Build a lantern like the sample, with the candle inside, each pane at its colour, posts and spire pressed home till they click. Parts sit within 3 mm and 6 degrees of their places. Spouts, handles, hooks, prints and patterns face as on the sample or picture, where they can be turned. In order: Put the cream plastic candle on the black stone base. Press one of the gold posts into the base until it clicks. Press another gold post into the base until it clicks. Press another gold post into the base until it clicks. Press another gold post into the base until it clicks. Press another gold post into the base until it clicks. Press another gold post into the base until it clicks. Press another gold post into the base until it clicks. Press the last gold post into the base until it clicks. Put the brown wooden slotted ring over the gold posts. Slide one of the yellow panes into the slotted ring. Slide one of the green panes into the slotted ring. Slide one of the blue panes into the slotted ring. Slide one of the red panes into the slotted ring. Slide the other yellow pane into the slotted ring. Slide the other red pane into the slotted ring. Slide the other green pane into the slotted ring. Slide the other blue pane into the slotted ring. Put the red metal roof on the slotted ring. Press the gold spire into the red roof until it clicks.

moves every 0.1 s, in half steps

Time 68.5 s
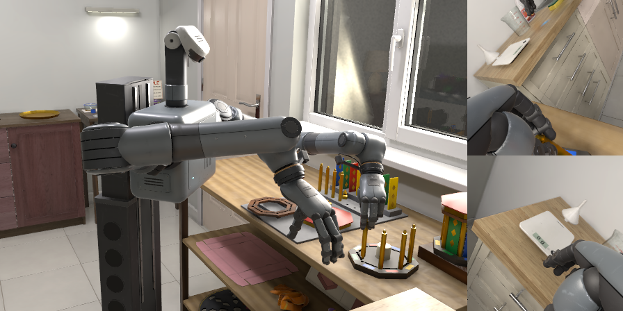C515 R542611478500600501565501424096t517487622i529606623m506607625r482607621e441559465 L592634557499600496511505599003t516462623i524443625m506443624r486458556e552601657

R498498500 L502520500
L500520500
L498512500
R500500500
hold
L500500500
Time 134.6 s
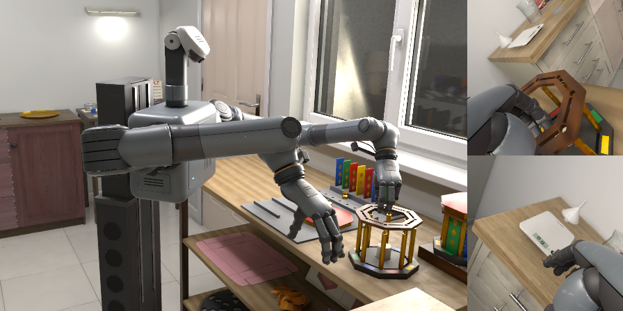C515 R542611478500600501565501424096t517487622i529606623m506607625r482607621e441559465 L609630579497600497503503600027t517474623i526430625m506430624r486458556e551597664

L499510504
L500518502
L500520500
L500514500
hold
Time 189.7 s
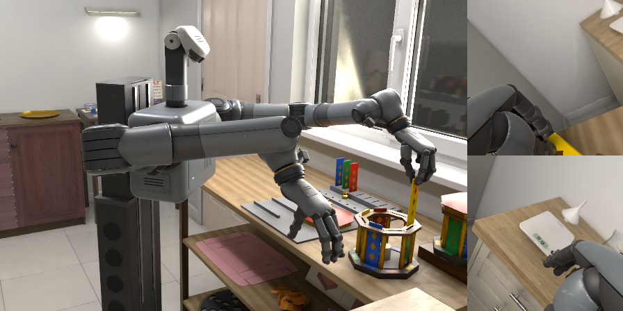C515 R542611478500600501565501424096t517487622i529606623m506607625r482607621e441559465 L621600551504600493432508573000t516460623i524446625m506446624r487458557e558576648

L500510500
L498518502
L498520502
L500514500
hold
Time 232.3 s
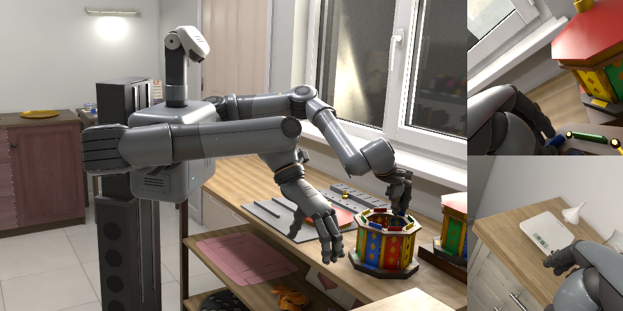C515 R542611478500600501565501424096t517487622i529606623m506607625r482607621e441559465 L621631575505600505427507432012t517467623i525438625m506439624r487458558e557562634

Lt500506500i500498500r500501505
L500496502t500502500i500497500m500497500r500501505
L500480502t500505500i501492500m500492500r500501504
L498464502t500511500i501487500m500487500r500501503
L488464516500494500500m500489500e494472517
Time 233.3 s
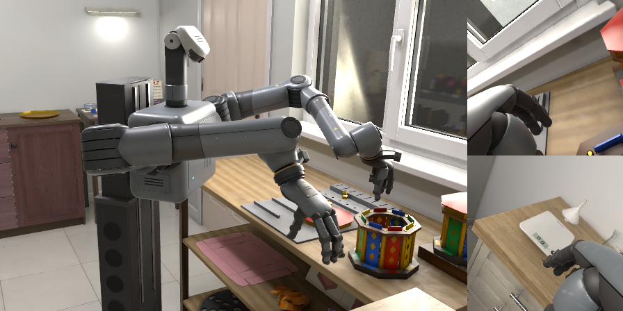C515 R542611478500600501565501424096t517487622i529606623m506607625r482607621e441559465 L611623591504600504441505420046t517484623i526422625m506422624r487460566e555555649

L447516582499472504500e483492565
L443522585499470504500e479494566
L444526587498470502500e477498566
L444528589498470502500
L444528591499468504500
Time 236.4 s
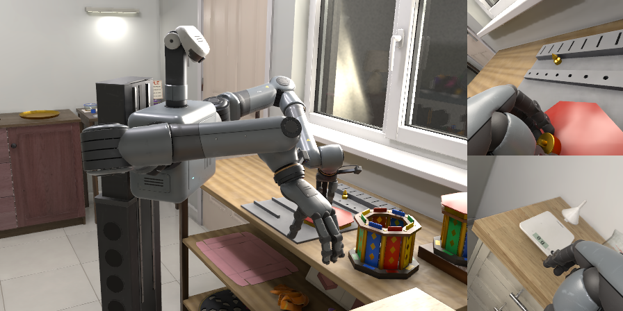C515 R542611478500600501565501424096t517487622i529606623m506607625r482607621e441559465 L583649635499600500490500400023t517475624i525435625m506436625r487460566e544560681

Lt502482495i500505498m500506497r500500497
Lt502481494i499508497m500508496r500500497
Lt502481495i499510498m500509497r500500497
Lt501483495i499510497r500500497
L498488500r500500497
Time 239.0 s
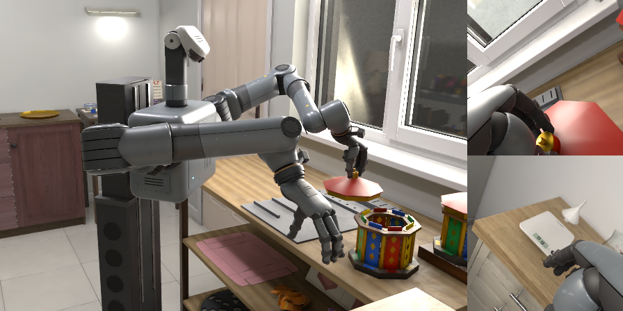C515 R542611478500600501565501424096t517487622i529606623m506607625r482607621e441559465 L595612601499600501425500434020t516472623i525436624m506436624r487458557e546548671

L526484430500536500500e516492459
L528488425500536500500e517498461
L527490423498536498500e517504463
L528490425498538498500e517504461
L526492428500538500500e515504462
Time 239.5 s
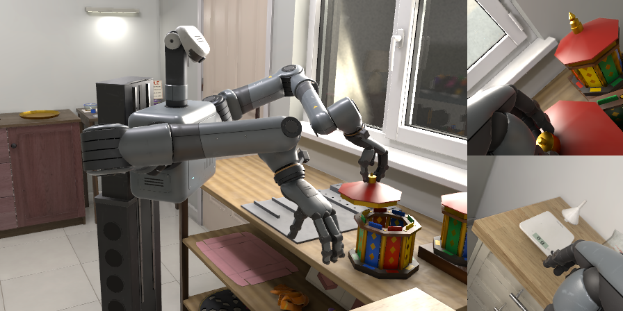C515 R542611478500600501565501424096t517487622i529606623m506607625r482607621e441559465 L602609581499600501407499464020t516472623i525436624m506436624r487458557e550548660

L526492426500536500500e513504462
L526492426498536498500e512506460
L527498432498534498500
L522508442498530500500
L513520464498520500500
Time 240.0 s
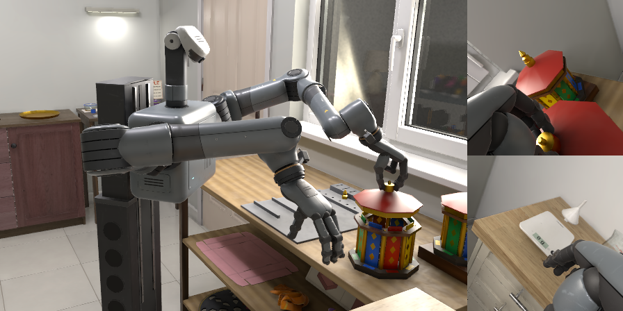C515 R542611478500600501565501424096t517487622i529606623m506607625r482607621e441559465 L609609563498600501400498494020t516472623i525436624m506436624r487458557e554550649

L506528485498512498500
L502520498
hold
hold
hold
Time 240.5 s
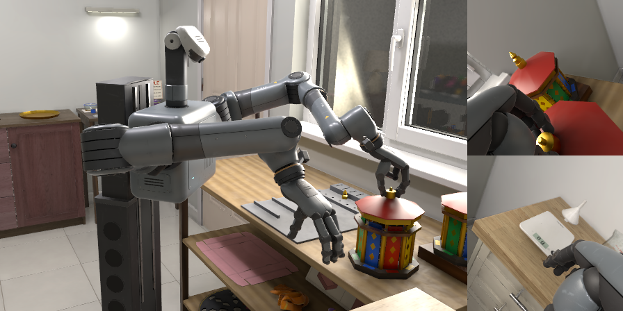C515 R542611478500600501565501424096t517487622i529606623m506607625r482607621e441559465 L609613562499600500400499498020t516472623i525436624m506436624r487458557e555552648

L500508502
L501516504
L498518502502500502500
L498516500
L500516500
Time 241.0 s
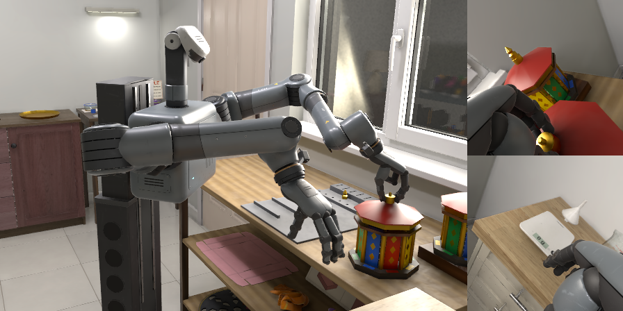C515 R542611478500600501565501424096t517487622i529606623m506607625r482607621e441559465 L609617562498600501400498498020t516472623i525436624m506436624r487458557e555554648

L500514500
hold
L498500500
hold
Lt503482495r500499499
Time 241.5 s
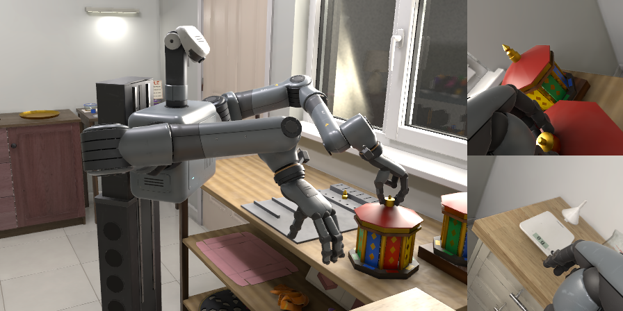C515 R542611478500600501565501424096t517487622i529606623m506607625r482607621e441559465 L609619562499600501400499498020t516472623i525436624m506436624r487458557e555555648

L500500502t503486496i499507498m500507497
L500502502t501495499i500502499m500502499r500501500
Lt499500500i500499500m500499500r500501501
Lt499501500i500499500m500499500
L500502500t499502500i500499500m500498500
Lt500502500i500498500m500498500
Lt500505500i501494500m500493500r500500501
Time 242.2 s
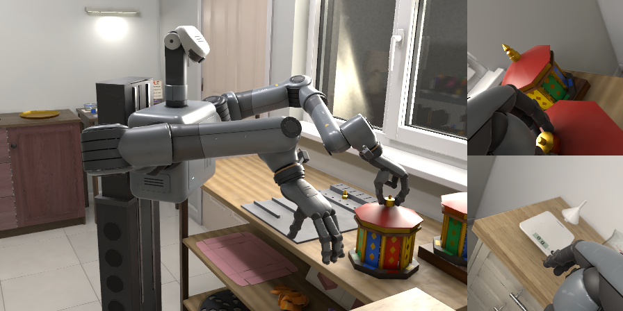C515 R542611478500600501565501424096t517487622i529606623m506607625r482607621e441559465 L609619562499600501400499498025t516475624i525433624m506434624r487458557e555555648

Lt500508500i501491500m500488500r500501505
Lr500501505
Lt500504500m500496500r500501506
Lr500501505
L500496500
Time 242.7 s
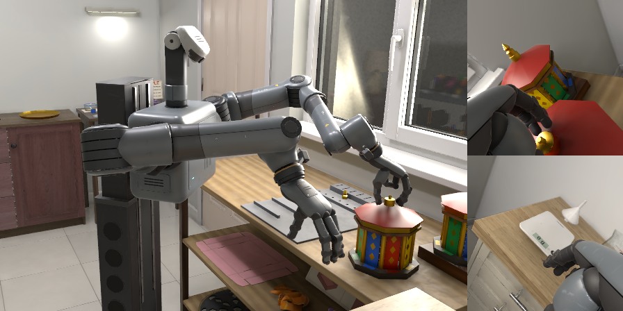C515 R542611478500600501565501424096t517487622i529606623m506607625r482607621e441559465 L609619562499600501400499498042t516483624i526424625m506423624r487460565e555555648

L500480500e496486501
L500462502t500496500i500502500m500502500e494478501
L499450506500502500500t500494500i500505500m500505500e491476509
L498450514500506500500
L500464540500514498500t500496500i500504500m500505500
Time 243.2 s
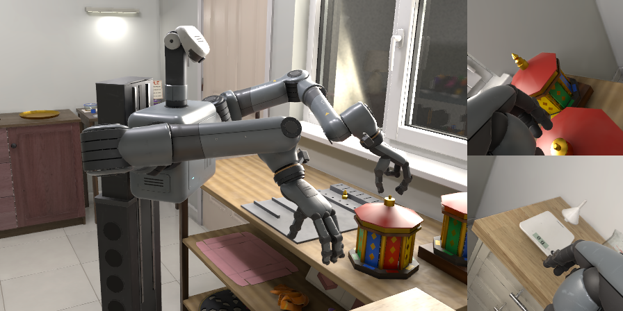C515 R542612478500600501565501424096t517487622i529606623m506607625r482607621e441559465 L609610564499600501400499500034t516478624i526428625m506428624r487460566e554550650

L500482573500522498500i500501500m500501500
L501500595498528500500t501492498i500504499m500503499r500499498
L501516607498530500500t500498500i500501500m500501500r500499500e455506607
L501528609500532500500t501493498i500504499m500504499r500500499
L499534607500534500500t500501500i500499500m500500501r500500501
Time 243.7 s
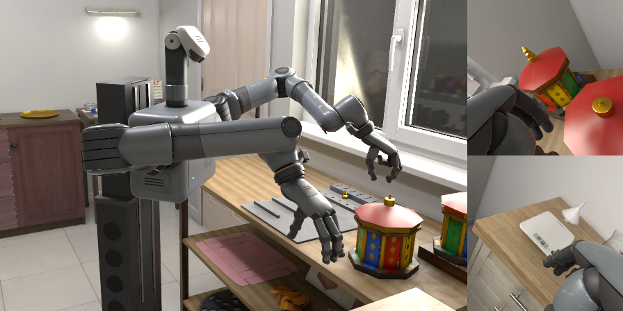C515 R542611478500600501565501424096t517487622i529606623m506607625r482607621e441559465 L610611588500600500403500525024t517472623i525432624m506431624r487459566e544551676

L501538607500534500500t500503501i500499501
L501540607500532500500r500500501
L501540607500532500500
L501538605500534500500t500501500
L501538605500534500500
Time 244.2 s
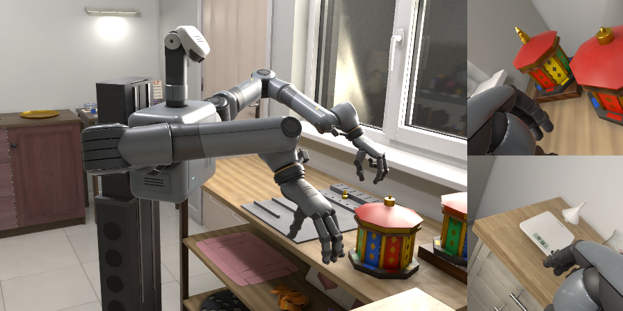C515 R542611478500600501565501424096t517487622i529606623m506607625r482607621e441559465 L610621617500600499416501554028t517475624i526430625m506431625r487459566e527555695

L501538607500532500500
L501538607500534500500
L501540607500534500500
L501540607500534500500
L501538605500534500500
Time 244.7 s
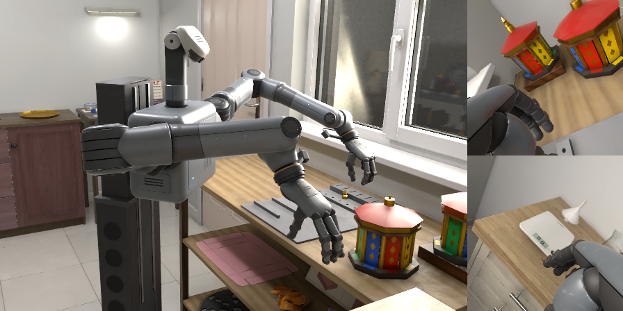C515 R542611478500600501565501424096t517487622i529606623m506607625r482607621e441559465 L610632646500600498436502577028t517475624i526431625m506431625r487460566e519556701

L501538603500534500500
L501538603500534500500e519508491
L501540605500536498500
L501536603500536498500
L500540599500532500500
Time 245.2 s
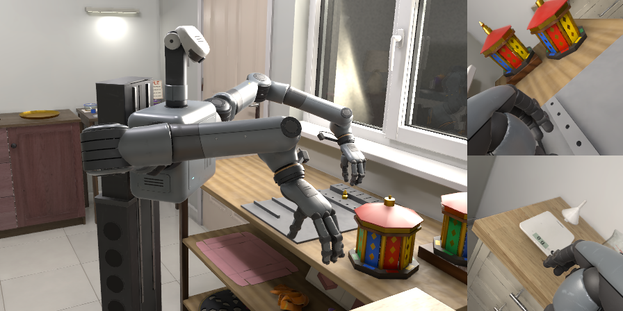C515 R542611478500600501565501424096t517487622i529606623m506607625r482607621e441559465 L611642674500600496464504593028t517475624i526431625m506431625r487460566e525560699

L501542589500530500500
L501542563502522500500
L501536532502514500500e523540489
L500520512
L499508506
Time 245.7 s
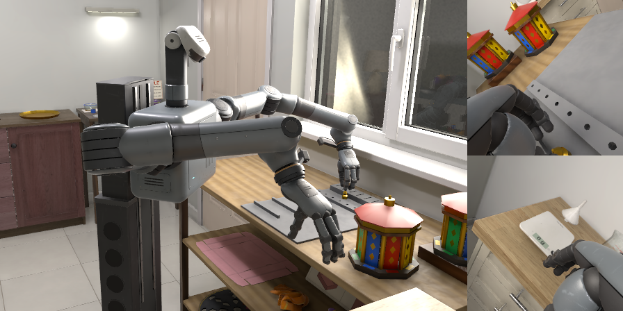C515 R542611478500600501565501424096t517487622i529606623m506607625r482607621e441559465 L611652688500600496481504598028t517475624i526431625m506431625r487460566e533570695

hold
hold
L502516498
L502532498e506522497
L502534500e504528497
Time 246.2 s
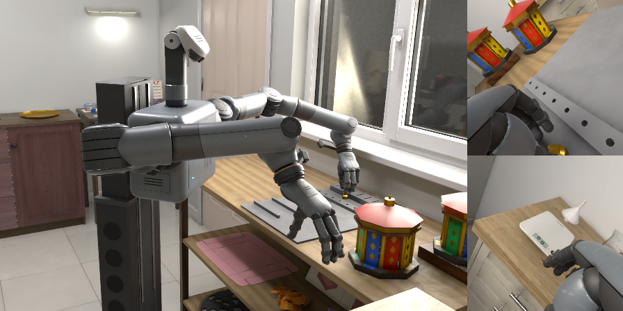C515 R542611478500600501565501424096t517487622i529606623m506607625r482607621e441559465 L611655688500600496481504598028t517475624i526431625m506431625r487460566e534573694

L502526502t500497500i500504500m500503500e502522498
L500516500t500495500i499506500m500506500e502512498
Li499507500e498506502
Lt500496500i499507500m500506500
L500500500t500496500i499507500m500506500
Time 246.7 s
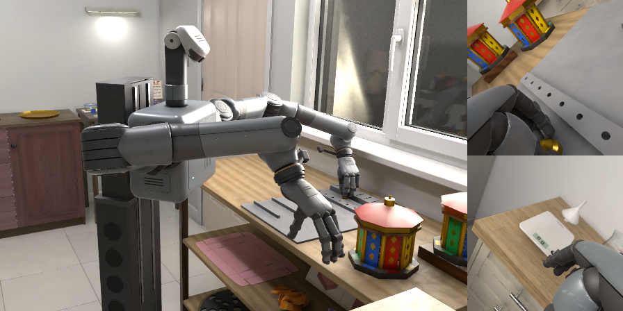C515 R542611478500600501565501424096t517487622i529606623m506607625r482607621e441559465 L611659688500600496481504598016t517470624i525438625m506437625r487460566e534576694

Lt500496500i499507499m500506499
Lt500496500i499507499m500506499
Lt500499500i500502500m500501500
Lt501492498i500503499m500503499r500500499
Lt501485495i500506497m500506497r500500497
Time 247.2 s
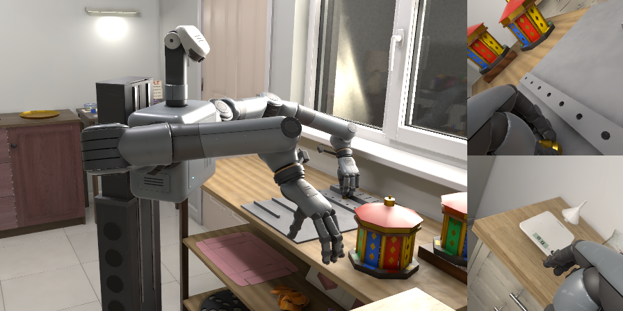C515 R542611478500600501565501424096t517487622i529606623m506607625r482607621e441559465 L611659688500600496481504598009t517468624i524444625m506442625r487459566e534577694

Lt502481493i499509496m500509495
L500496500t502483494r500500497
L500484500t502483495i499509497m500511495r500500497
L500472500
L498466500r500500497
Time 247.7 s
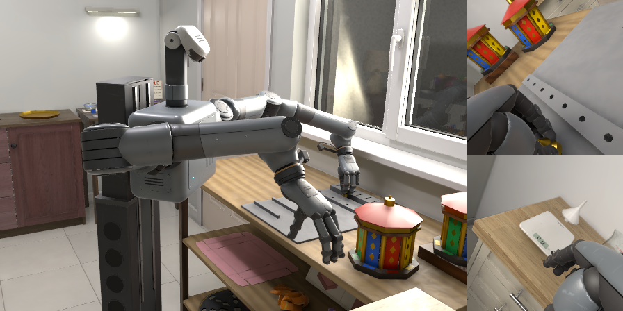C515 R542611478500600501565501424096t517487622i529606623m506607625r482607621e441559465 L612656688500600496481504598006t517465623i524444625m506441625r487459561e533575695

L498468500
L500478502t502484494m500512494r500499497
hold
hold
Lr500499498
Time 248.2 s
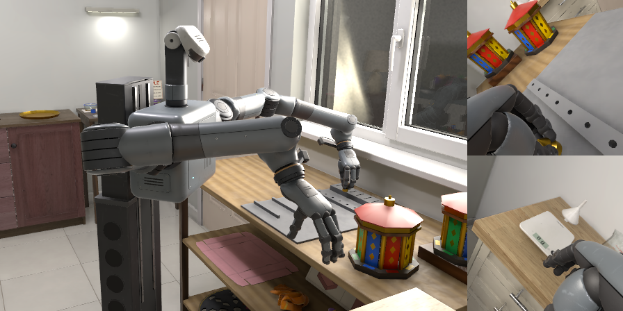C515 R542611478500600501565501424096t517487622i529606623m506607625r482607621e441559465 L612652689500600496481504598006t517465623i524445625m506441626r487458558e532573696

L499498496
L498488484
L498476470500500498500
L498468444
L499462419
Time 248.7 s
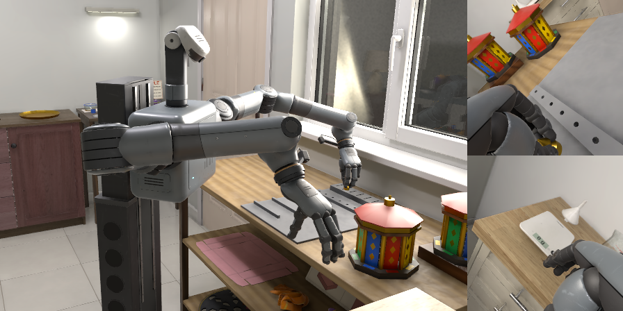C515 R542611478500600501565501424096t517487622i529606623m506607625r482607621e441559465 L611648682501600496481504598006t517465623i524445625m506441625r486458556e529569697

L499460405500502498500
L500460401
L500462401498500498500
L498462401498500498500
L498460401
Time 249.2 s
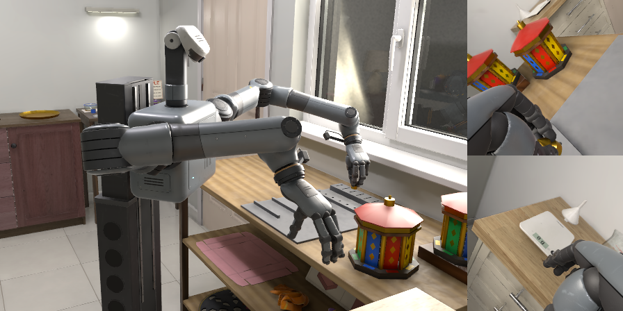C515 R542611478500600501565501424096t517487622i529606623m506607625r482607621e441559465 L611637655502600496482505598006t517465623i524445625m506441625r486458556e526564698

L498460399498502498500
L498462401
L498462401498500498500
L498462401498500498500
L498460401e525494478
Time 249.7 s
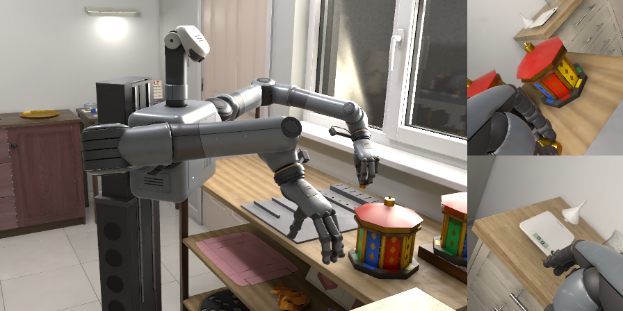C515 R542611478500600501565501424096t517487622i529606623m506607625r482607621e441559465 L610627628503600495483506598006t517465623i524445625m506441625r486458556e530563695

L498460399498500498500e529492474
L498462401e530494471
L498462401500502498500e534496467
L498460401499502496500e535496463
L498462401m500513493e537498458
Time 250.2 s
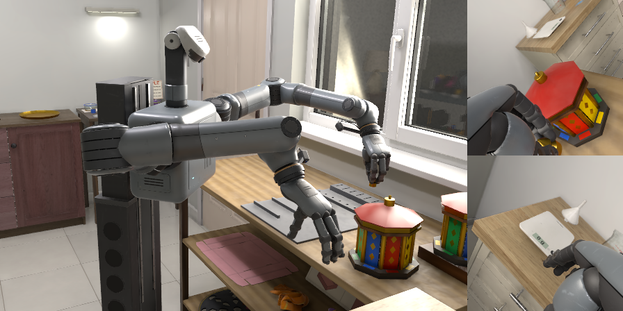C515 R542611478500600501565501424096t517487622i529606623m506607625r482607621e441559465 L609616601504600494484506598006t517465623i524445625m506441625r486458556e539561686

L498462401498500498500e536494454
L498460401e535488449
L498460401498500498500
L498464403
L497470409498500498500
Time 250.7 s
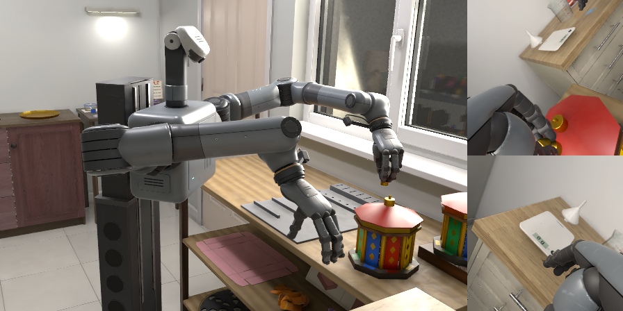C515 R542611478500600501565501424096t517487622i529606623m506607625r482607621e441559465 L609606574505600493484507598006t517466623i524445625m506441625r486458556e549559672

L498484428
L499498448
L500516474500500498500
L499528492
L500522500e500504502
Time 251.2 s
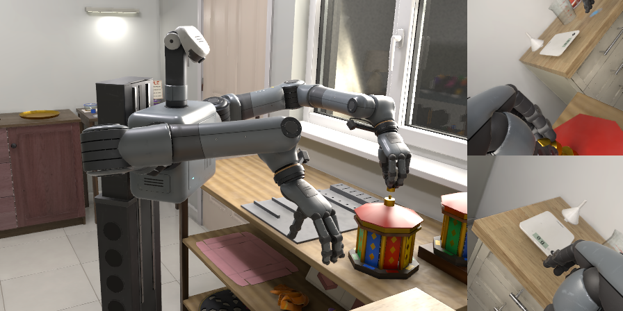C515 R542611478500600501565501424096t517487622i529606623m506607625r482607621e441559465 L608607562506600493484508598006t517466623i524445625m506441625r486458556e553560663

Le500498500
hold
hold
L498502502497502496500
L499508504495504497500
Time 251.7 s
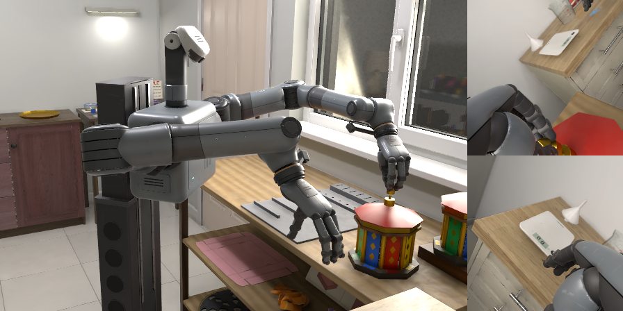C515 R542611478500600501565501424096t517487622i529606623m506607625r482607621e441559465 L608608562507599492485509598006t517466623i524445625m506441625r486458556e553560664

L501516504496502499500
L500518500
L500512500
hold
hold
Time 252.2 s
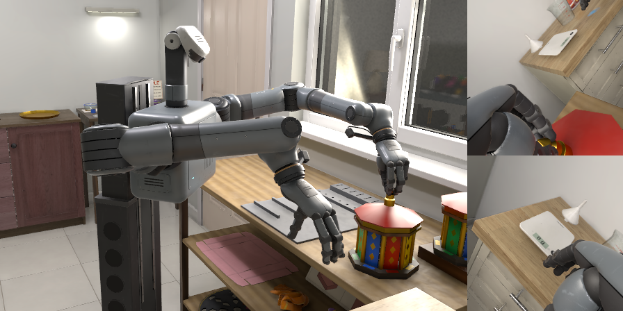C515 R542611478500600501565501424096t517487622i529606623m506607625r482607621e441559465 L608611562508599490485511598006t517466623i524445625m506441625r486458556e553562665

hold
L500506500t503479492i499511496m500516491
L500514500t503477491m500517490
L500520500
L498526500
